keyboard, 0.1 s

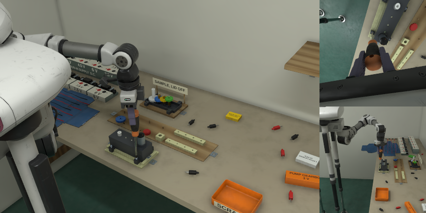R -130 686 992, 0 100 -1, 5 1 100, 31. Camera 892, -3 55 84, 100 6 0

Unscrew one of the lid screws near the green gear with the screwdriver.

> a1 w1 q13 x9
